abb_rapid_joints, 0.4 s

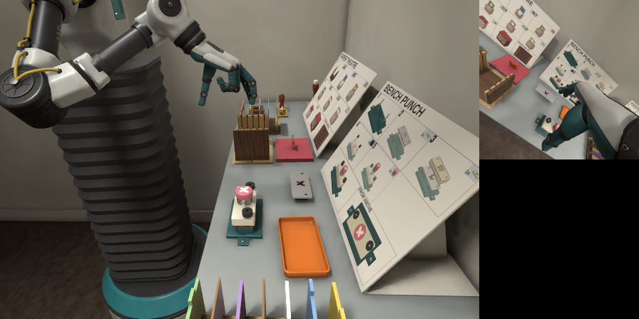R joints -4 49 137 35 -84 34, 394 -321 262, 0 0 -100, 100 0 0, 96, tips 15 -12 123, 24 105 124, 6 106 125, -10 39 70, -22 39 62. Torso joints 451. Base. Camera 439 -999 460, -3 88 -47, 100 0 -7
MoveAbsJ [-4.5,49.4,136.7,34.8,-84.3,33.7], vmax, fine, tool0;
g_MoveTo 96.0;
Set_thumb [15.1,-12.3,123.0];
Set_index [23.9,105.4,124.4];
Set_middle [6.0,106.3,125.3];
Set_ring [-10.3,39.3,70.0];
Set_little [-21.7,38.9,62.2];
Set_torso [451.3];
Set_base [0.0,0.0,0.0];

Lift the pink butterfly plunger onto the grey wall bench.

MoveAbsJ [-12.6,52.9,136.3,26.4,-75.4,49.0], vmax, fine, tool0;
g_MoveTo 73.1;
Set_thumb [15.2,4.5,124.1];
Set_index [23.8,88.6,125.6];
Set_middle [6.0,89.8,125.3];
Set_ring [-10.2,40.4,65.8];
Set_little [-20.6,39.5,59.2];
Set_base [-0.1,-0.1,0.0];
